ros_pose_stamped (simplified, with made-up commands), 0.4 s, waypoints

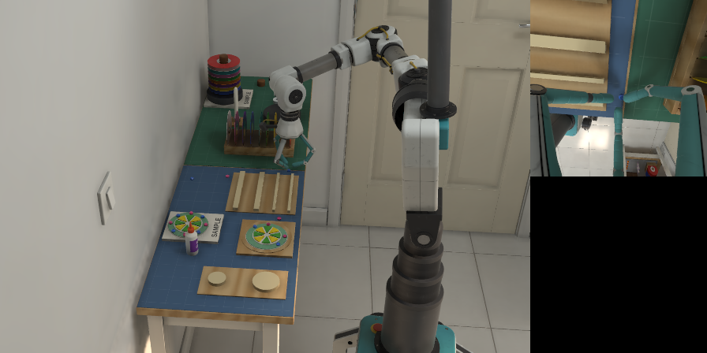R 431 -333 761, 0 0 -100, -32 -95 0, 19, tips 0 -16 167, 14 8 168, -14 8 168. Base. Camera 109 1666 2099, 16 -81 -56, -98 -20 0
pose: {position: {x: 0.4306, y: -0.3332, z: 0.7605}, orientation: {x: -0.987, y: 0.161, z: 0.001, w: 0.001}}
gripper: {position: 0.0190}
thumb: {thumb_x: 0.0000, thumb_y: -0.0157, thumb_z: 0.1674}
index: {index_x: 0.0140, index_y: 0.0078, index_z: 0.1676}
middle: {middle_x: -0.0141, middle_y: 0.0077, middle_z: 0.1679}
base: {forward: 0.0000, left: 0.0000, turn_left: 0.000}

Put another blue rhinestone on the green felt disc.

pose: {position: {x: 0.4300, y: -0.3397, z: 0.7391}, orientation: {x: -0.989, y: 0.145, z: 0.003, w: -0.022}}
gripper: {position: 0.0191}
thumb: {thumb_x: 0.0000, thumb_y: -0.0158, thumb_z: 0.1681}
index: {index_x: 0.0139, index_y: 0.0077, index_z: 0.1676}
middle: {middle_x: -0.0140, middle_y: 0.0075, middle_z: 0.1680}
base: {forward: 0.0000, left: -0.0001, turn_left: 0.000}
